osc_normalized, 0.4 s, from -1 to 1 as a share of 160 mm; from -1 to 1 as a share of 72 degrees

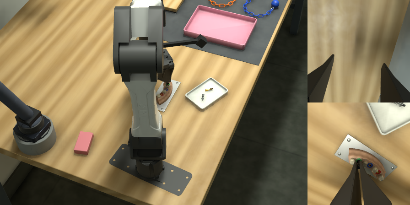R 306 -214 46, -2 1 -100, -61 -79 0, 5. L 393 295 111, 2 -2 -100, 1 100 -2, 75. Camera -511 -702 1029, 55 36 -75, 50 -86 -5

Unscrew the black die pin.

[-0.010, -0.014, 0.007, -0.001, 0.000, -0.057, 0.46, 0.000, 0.000, 0.000, 0.000, 0.000, 0.000, -1.00]
